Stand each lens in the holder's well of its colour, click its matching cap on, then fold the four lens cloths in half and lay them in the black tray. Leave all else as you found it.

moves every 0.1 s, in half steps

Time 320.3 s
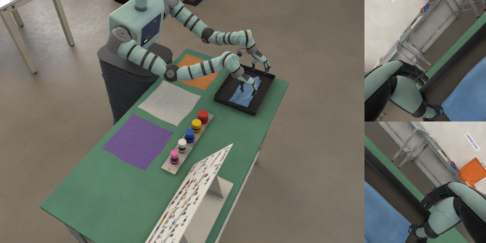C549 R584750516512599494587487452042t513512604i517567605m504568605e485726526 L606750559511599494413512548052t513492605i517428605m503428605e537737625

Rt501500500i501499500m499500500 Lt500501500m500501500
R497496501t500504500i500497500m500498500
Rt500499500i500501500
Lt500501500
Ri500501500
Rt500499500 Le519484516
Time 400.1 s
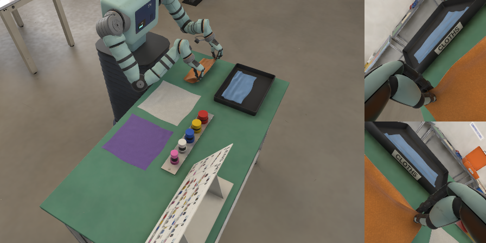C549 R523757552505600497585494448000t513530605i518541605m503539606e443746530 L550757597505600497415505552000t512470605i518459605m504458605e506750672

R506464492497498496500 L503462495495500496500
R509462491497498496500 L505462494495498496500
R512462490496498494500e517486488 L509462491496498494500
R512462488495498493500e516484486 L510462489496498494500
R513460486496498494500e517484488 L511460487496498494500
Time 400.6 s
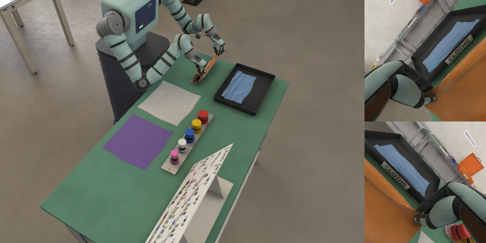C549 R526747550510599494586488450000t513530605i518541605m503539606e448743529 L553747594509599494414511550000t512470605i518459605m504458605e509748667

R516458486496498494500e519482489 L512458488497498492500
R516460486495500493500e518482486 L512460488497498492500
R516462486495500491500 L513462486496498494500
R517464484497498492500 L516462486495498493500
R519464483496498494500 L519464485495498493500
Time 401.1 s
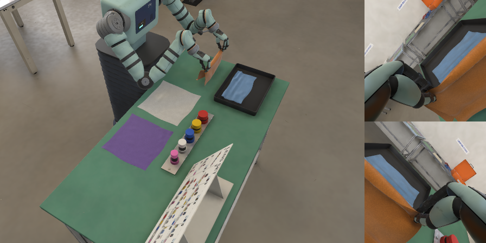C549 R532737545517598491585481452000t513530605i518541605m503539606e452739526 L557737591516598491414519548000t512470605i518459605m504458605e514745661

R521466484496498494500 L519466483496498494500
R522468482496498494500 L522468482497500492500
R523468480495500493500 L522470482497500492500
R521472484496500494500 L519472485496500494500
R516476486498500495500 L515476487495500496500
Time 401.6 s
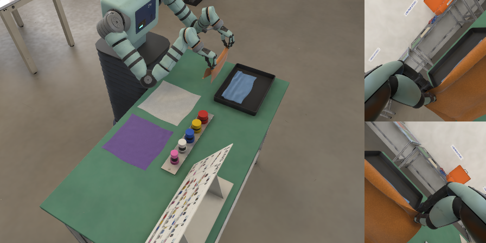C549 R539729540522597487585475453000t513530605i518541605m503539606e457733522 L564729586522597488415525547000t512470605i518459605m504458605e520741656

R512482490498500495500 L511482492497500496500
R507488495 L507488495497500496500
hold
R498496499 L498496499
hold
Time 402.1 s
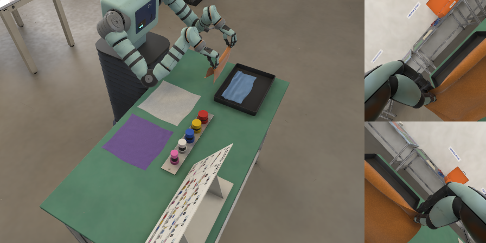C549 R541727539524596487584473453000t513530605i518541605m503539606e458731521 L566727584524596486416528547000t512470605i518459605m504458605e521740655

hold
hold
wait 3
L497496501
hold
hold
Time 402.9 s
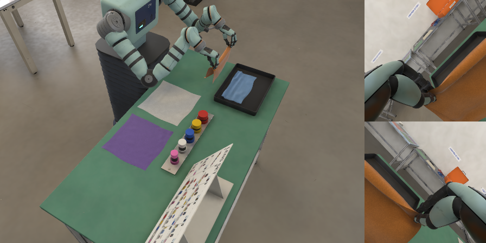C549 R541727539524596487584473453000t513530605i518541605m503539606e458731521 L566727584524596486416528547000t512470605i518459605m504458605e521740655

R500496500 L501496498
R506496496499500497500 L504496495
R513496491497500496500 L512496493499500497500
R520496487498500495500 L520496487496500494500
R527494482497500492500e506478478 L528494483495498491500
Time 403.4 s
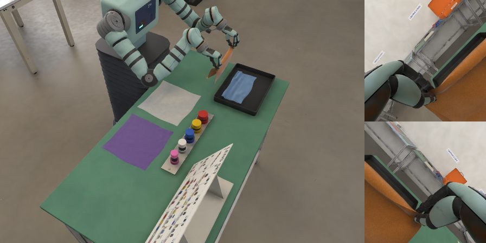C549 R545727536527595486583469454000t513530605i518541605m503539606e459729520 L570727582527595485417531546000t512470605i518459605m504458605e523738655

R532494480495500491500 L534494481495500491500e522480504
R536494477495500491500 L537496478495500491500
R538494476495498491500 L537494478495500491500
R538494476494498490500 L537494478494500490500
R538494476494500490500 L538494476494500490500
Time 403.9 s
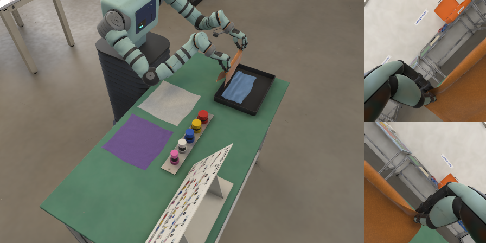C549 R557726530534592481581461456000t513530605i518541605m503539606e461723515 L582726576534592481419539544000t512470605i518459605m504459605e528734655

R538494476495500491500 L538494476494500490500
R537496478495500491500 L538494476494500490500
R537496478495500488500 L538496476494500490500
R538496476495500488500e512476495 L538496476494502490500
R538496476495500488500 L537496478494500490500
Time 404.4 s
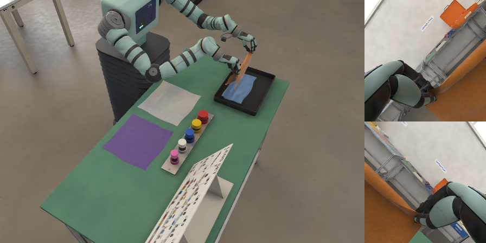C549 R569725523542588476577452457000t513530605i518541605m503539606e465718515 L594726569542588477423548542000t512470605i518459605m504459605e531729652

R538496476495500488500 L537496478494500490500
R536498475494498490500 L538498476494500490500
R536498475494498490500 L540498477493500488500
R537498478495500488500 L537498478495500488500
R536496480495500488500 L535496479494500490500
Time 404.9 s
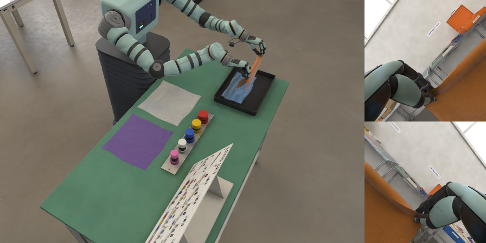C549 R580726517550582472572443460000t513530605i518541605m503539606e469713517 L605726562550582473428557540000t512470605i518459605m504459605e533725648

R528498483495500491500 L529496481493500492500
R522496486496500494500 L523496485495500493500
R515496492498500495500 L513496491
R507496495 L507496495499500497500
R501496498499500497500 L501496498499500497500
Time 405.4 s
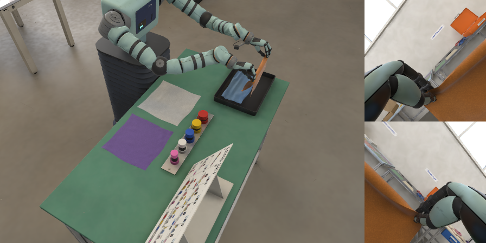C549 R586725514554579470569439462000t513530605i518541605m503539606e473710519 L611726559554579471430561538000t512470605i518459605m504459605e534722644

hold
hold
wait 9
R497498501 L498498499
R497510501e504532515 L498510499e494522486
R499530502e506576534 L498530499e482558473
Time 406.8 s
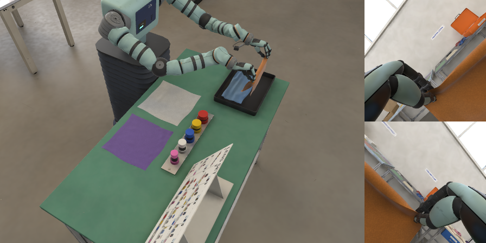C549 R586728514554579470569438462000t513530605i518541605m503539606e473713520 L611728559554579471431561538000t512470605i518459605m504459605e534724643

R500546500502500501500e508600544 L498544499e475580465
R499546497e509596545 L500544500500500500500e475580464
R497540501e509588545 L499538502e477574464
R495522502e512578544 L496522503e482564464
R493500501496500498500e512548544 L495502502e483540467
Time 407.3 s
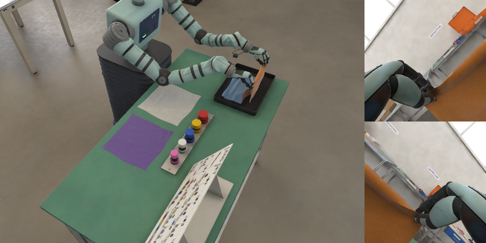C549 R586739514553580471570439461000t513530605i518541605m503539606e474739532 L611739559553579470430561538000t512470605i518459605m504459605e527745634

Re508516529 Le488512479
L495490502
hold
hold
hold
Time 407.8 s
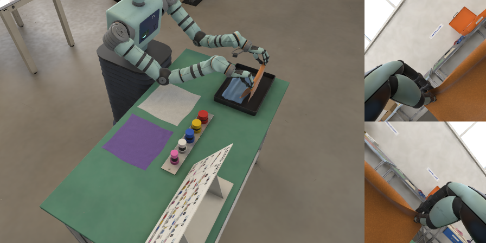C549 R585738514554579470569439462000t513530605i518541605m503539606e475741536 L611738559554579470431561538000t512470605i518459605m504459605e526747632

hold
hold
L497496501
hold
hold
hold
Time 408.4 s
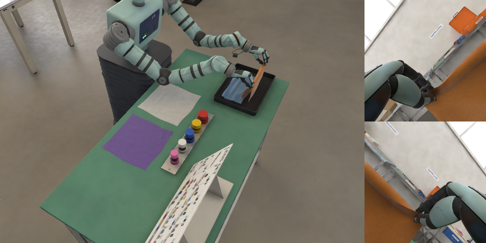C549 R586738514554579470569439462000t513530605i518541605m503539606e475741536 L611738559554579470431561538000t512470605i518459605m504459605e526747632

hold
Le511492510
Le533482534
L497496501e549470550
L497496501e554458553
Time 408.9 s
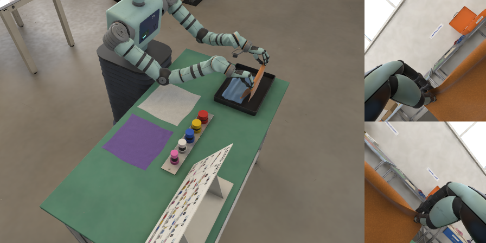C549 R586738514554579470569439462000t513530605i518541605m503539606e475741536 L611738559554579471431561538000t512470605i518459605m504459605e531744638

Le553448550
L497498501500502500500e551442545
Le548436539
Le543430530
Le537426520
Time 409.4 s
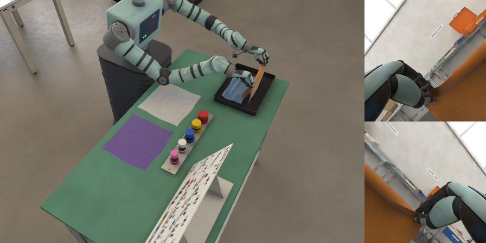C549 R586738514554579470569439462000t513530605i518541605m503539606e475741536 L611738559554579470431562538000t512470605i518459605m504459605e544728650

Le523448511
hold
L497496501
hold
hold
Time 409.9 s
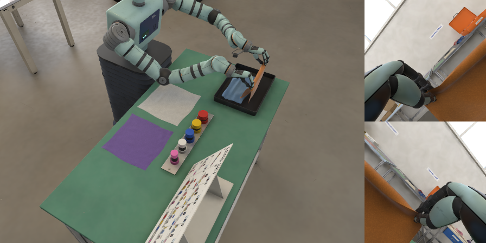C549 R586738514554579470569439462000t513530605i518541605m503539606e475741536 L611738559554579470431561538000t512470605i518459605m504459605e547722652

hold
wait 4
R497496501e501488476
Re497476447
Re496466436
Re498458437
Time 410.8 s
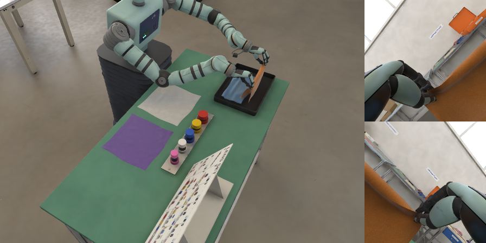C549 R586738514554579470569438462000t513530605i518541605m503539606e474737527 L611738559554579470431561538000t512470605i518459605m504459605e547722652

Re498450439
R497496501e503444444
Re504438451
Re507434459
Re508428466
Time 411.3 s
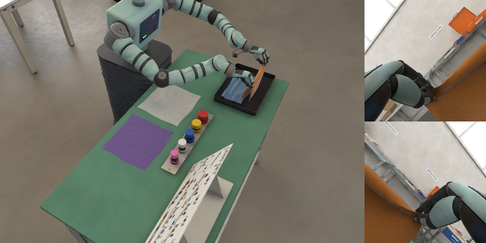C549 R586738514554578470569438462000t513531605i518541605m503539606e474722513 L611738559554579470431561538000t512470605i518459605m504459605e547722653

Re510430476
R496494498502500501500
Re504484500
hold
hold
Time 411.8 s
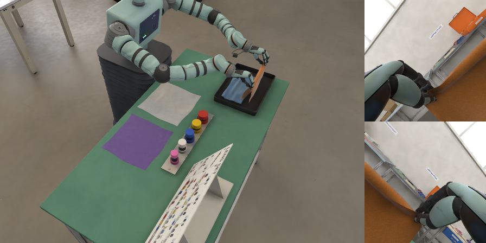C549 R586738513554579470569438462000t513531605i518541605m503539606e475713509 L611738559554579470431561538000t512470605i518459605m504459605e547722652

R496498503
hold
hold
hold
hold
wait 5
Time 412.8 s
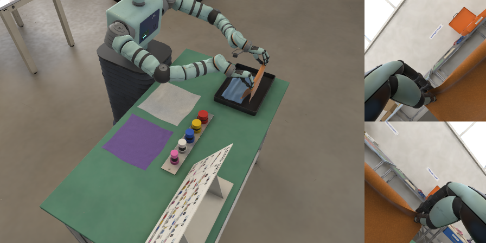C549 R586738514554579470569439462000t513531605i518541605m503539606e475713509 L611738559554579470431561538000t512470605i518459605m504459605e547722652

hold
hold
hold
hold
hold
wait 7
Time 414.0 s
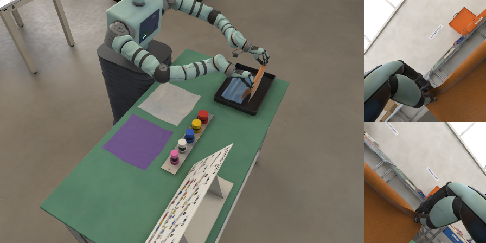C549 R586738514554579470569439462000t513531605i518541605m503539606e475713509 L611738559554579470431561538000t512470605i518459605m504459605e547722652

hold
hold
hold
hold
hold
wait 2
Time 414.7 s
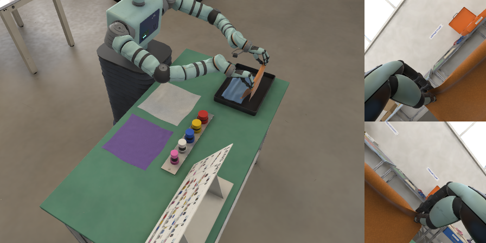C549 R586738514554579470569439462000t513531605i518541605m503538606e475713509 L611738559554579470431561538000t512470605i518459605m504459605e547722652

hold
hold
hold
hold
hold
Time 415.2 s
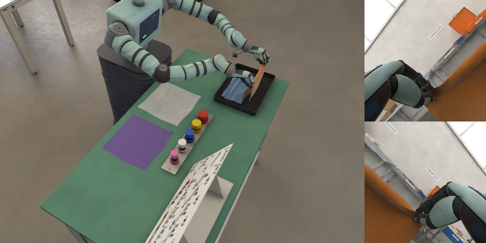C549 R586738514554579470569439462000t513531605i518541605m503538606e475713509 L611738559554579470431561538000t512470605i518459605m504459605e547722652

hold
hold
hold
hold
hold
hold
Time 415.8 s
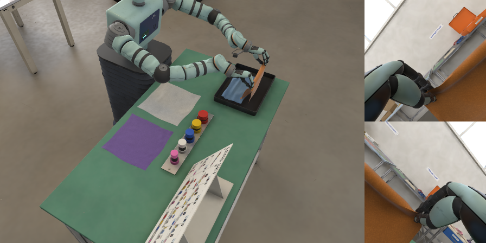C549 R586738514554579470569439462000t513531605i518541605m503539606e475713509 L611738559554579470431561538000t512470605i518459605m504459605e547722652

hold
hold
hold
hold
hold
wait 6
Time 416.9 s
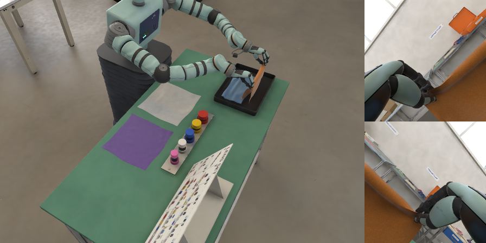C549 R586738514554579470569439462000t513531605i518541605m503538606e475713509 L611738559554579470431561538000t512470605i518459605m504459605e547722652

hold
hold
hold
R498496499 L500496500
R504496497 L504496497
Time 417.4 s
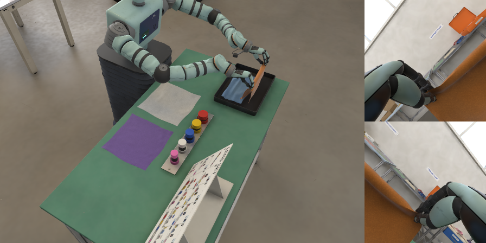C549 R586738513554579470569439462000t513531605i518541605m503538606e475713509 L611738559554579470431561538000t512470605i518459605m504459605e547722652

R507498495499500497500 L507496495499500497500
R511498492 L511496492
R517496488497500496500 L516496490497500496500
R520496487497500496500 L519496489
R521496488497500496500 L520496487497500496500
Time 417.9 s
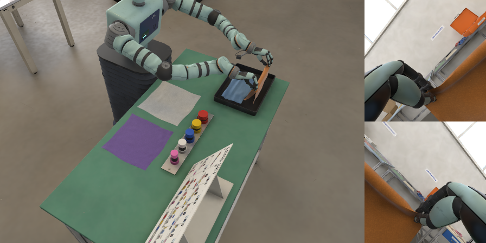C549 R591738511556577469567436463000t513531605i518541605m503538606e478712512 L616738556556577469432564537000t512470605i518459605m504459605e547721649

R520496487497500496500 L519496489
R516500490 L516500490499498497500
R511502492499500497500 L513502491497498496500
R507504495498500495500 L511506492497500496500
R507508495 L507508495
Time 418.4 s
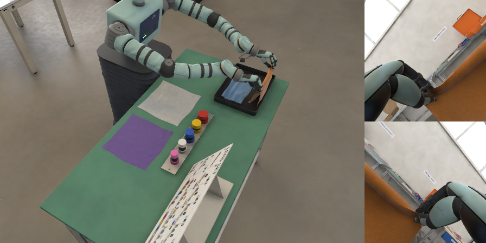C549 R596740508558575468566434464000t513531605i518541605m503538606e481712517 L621740554558575468434566536000t512470605i518459605m504459605e546721643

R504510497 L501508498
R497510501 L497510501
R491510505502500501500 L494510504
R488510505503500504500 L488510505501500503500
R486510506502500505500 L488510507503500504500
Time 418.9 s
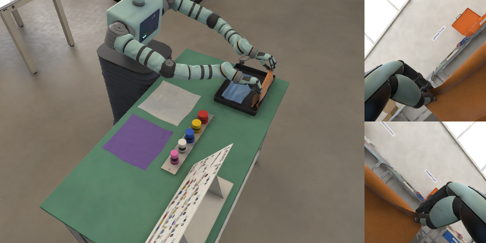C549 R596744508557576469567435463000t513531605i518541605m503538606e482714519 L620744554557576469433565536000t512470605i518459605m504459605e545723643

R483510507502500505500 L485510508503500504500e503498504
R480508508503500504500 L482508509504500506500
R480506510503500504500e495498488 L482506509504500506500
R479506512504500506500e495496488 L481504511504500506500
R480502510504500506500 L479504512504500506500
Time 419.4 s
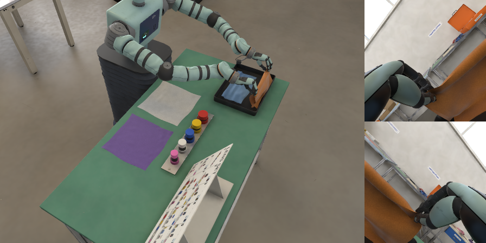C549 R591747511553580471570439462000t513531605i518541605m503538606e479715515 L616747557553580471430560538000t512470605i518459605m504459605e546723647

R479502512504500506500 L476502513504500506500
R476502513504500506500 L476502513504500506500
R476502513504500506500 L479502512504500506500
R479504512504500506500 L479502512505500504500
R479504512504500506500 L479504512503500504500
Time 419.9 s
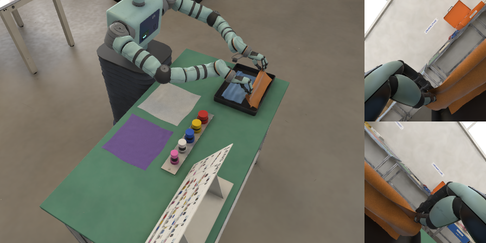C549 R585749514548583473573445460000t513531605i518541605m503538606e476716511 L610749560549583474427555540000t512470605i518459605m504459605e546724651

R477504511504500506500 L479504512502500505500
R477504511 L479504512504500506500
R479504512503500504500 L477504511504500506500
R479506512504500506500 L479504512504500506500
R479506512504500506500 L479506512504500506500
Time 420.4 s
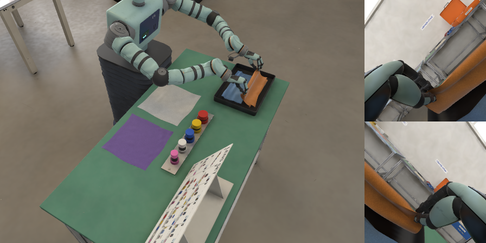C549 R580751517544586476576450458000t513531605i518541605m503538606e473718509 L605751563544587476424550541000t512470605i518459605m504459605e546726655

R479504512504500506500 L479506512502500505500
R480504510 L481504511503500504500
R486502506501500503500 L486502506
Le503492499
hold
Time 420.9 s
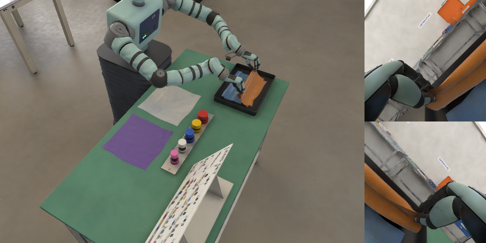C549 R576752519542588477577452458000t513531605i518541605m503538606e472719507 L601752565542588477423548542000t512470605i518459605m504459605e545726657

hold
hold
hold
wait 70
R490500506501500503500 L490500506501500503500
R482504509503500504500e497498496 L482504509502500505500
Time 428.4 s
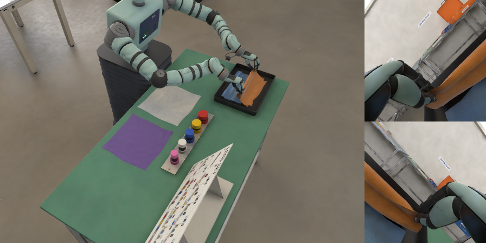C549 R575753520540589477578454457000t513531605i518541605m503538606e472719507 L600753565541589478422546542000t512470605i518459605m504459605e545726658

R480506510505500504500 L481506511504500506500
R480508510504500506500 L480506510504500506500
R481508511504500506500 L481508511504500506500
R483508512504500506500 L482508509504500506500
R481508511504500506500 L482508509504500506500
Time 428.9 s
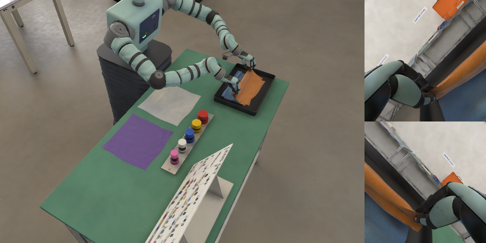C549 R571756523536591480580459456000t513531605i518541605m503538606e470720506 L595756568535592481420540544000t512470605i518459605m504459605e545727660

R481508511504500506500 L482508509504500506500
R482506509504500506500 L481506511504500506500
R482506509504500506500 L481506511504500506500
R483508507504500506500 L482506509504500506500
R482508509504500506500 L485508508
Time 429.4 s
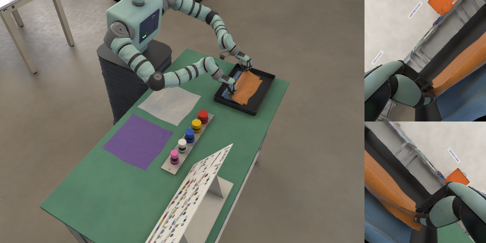C549 R566759525530594484582466455000t513531605i518541605m503538606e468722505 L591759571530594484418534545000t512470605i518459605m504459605e544728662

R485508508502500505500 L485508508503500504500
R485508508503500504500 L485508508504500506500
R485506508503500504500 L485506508504500506500
R486506506502500505500e499496497 L486506506503500504500
R486506506502500505500 L486506506503500504500
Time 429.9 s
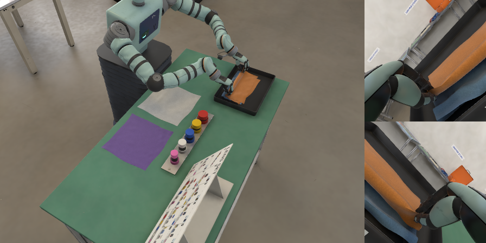C549 R562762527526595485584470454000t513531605i518541605m503538606e467723504 L587762573526596486416530546000t512470605i518459605m504458605e544729664

R487506509505500504500 L486506506502500505500
R488506507505500504500 L488506507502500505500
R488504505 L490504506503500504500
R491502505501500503500 L491502505
R494500504 L494500504
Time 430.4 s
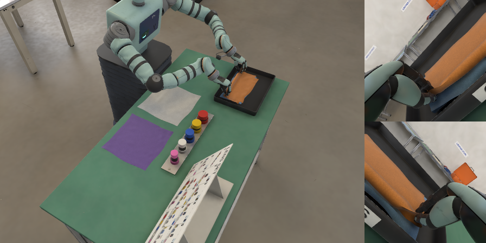C549 R560764528523597487585474453000t513531605i518541605m503538606e466724504 L585764574523597488415526546000t512470605i518459605m504458605e543730665

hold
R497498501
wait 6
Rt500509497i499496498m501500498 Lt501491497i499504498m499500499
Rt500503499i500503500m500506500 Lt501497499i500497500m499496500
Rt500499499i500508500m500510499 Lt501501499i500492500m499493500
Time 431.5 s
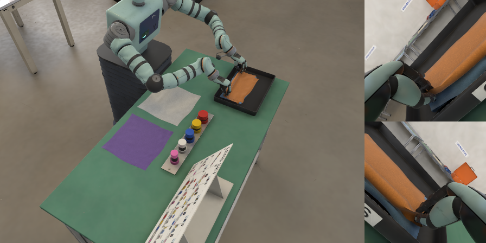C549 R560764529523597488585474453000t513532604i518543605m503541605e466724504 L585764574523597488415526546000t512470605i517458605m503457605e543730665

Rt500497500i500508500m500510500 Lt501502500i500492500m500493500
Li500493500
Ri500503500 Li500497501
Rm500501500
Rt500497500i500502500m500503500 Lt500503500i500497500m500497500
Rt500496500i500503500m500503500 Lt500504500m500496501
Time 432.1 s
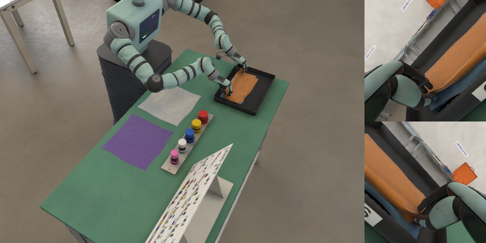C549 R560764529523597488585474453009t513529604i518551605m503551605e466724504 L585764574523597488415526546010t513472604i518449606m503450605e543730665

Ri500503500m500503500
Lt500502500m500498500
R497496501t500497500i500503500m500503500 Lt500502500i500497500m500498500
Rt500497500i500503500m500503500 Lt500503500i500497500m500497500
Ri500503500m500503500 Li500497500
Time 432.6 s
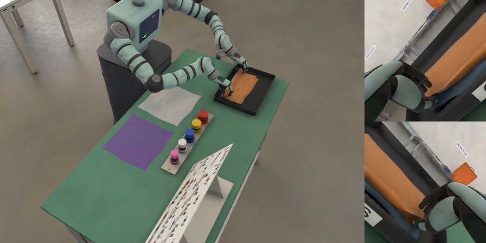C549 R560764529523597488585474453019t513523604i518555605m503556605e466724504 L585764574523597488415526546019t513476604i518445605m503445605e543730665

Rt500498500
Rt500497500i500503500m500503500 L497494501t500503500i500498500m500498500
R497494501 Li500498500m500498500
R497492501 L498492499
R497492501
R497492501t500499500i500501500 L496494500t500501500i500499500m500499500
